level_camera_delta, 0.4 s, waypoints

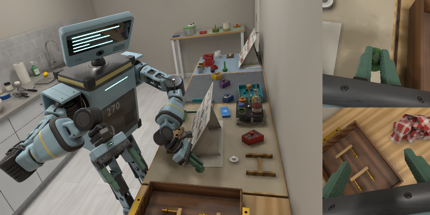R -182 483 544, 46 77 -44, -68 -1 -73, 90. L 41 738 837, 65 73 -22, -33 1 -95, 14. Base. Camera 1682, -8 45 89, 98 17 0

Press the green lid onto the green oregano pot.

R500501500 L572355507500500500492 B500500500
